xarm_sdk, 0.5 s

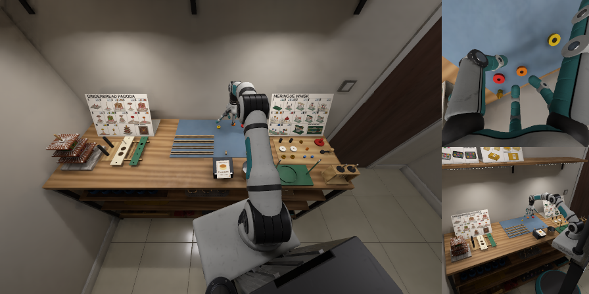R 745 -202 975, 3 -1 -100, 94 -33 3, 52, tips 0 -34 146, 112 -37 130, 20 27 146, -20 28 146, -112 -36 129. Base. Camera 15 159 1686, 58 -22 -79, -35 -94 0
arm.set_servo_cartesian([744.5, -201.9, 974.7, 178.1, -0.2, 70.8])
arm.set_gripper_position(279)
arm.move_thumb(0.0, -34.2, 146.5)
arm.move_index(111.8, -36.5, 130.1)
arm.move_middle(19.6, 27.3, 146.3)
arm.move_ring(-19.6, 27.7, 146.3)
arm.move_little(-112.4, -36.4, 129.3)
base.move(0.0, 0.0, 0.0)

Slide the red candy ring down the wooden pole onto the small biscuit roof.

arm.set_servo_cartesian([751.1, -287.6, 942.0, 177.7, -0.2, 67.1])
arm.move_thumb(0.0, -33.7, 146.8)
arm.move_index(114.3, -36.7, 127.4)
arm.move_middle(19.5, 26.9, 146.6)
arm.move_ring(-19.5, 27.3, 146.7)
arm.move_little(-112.8, -36.4, 129.1)
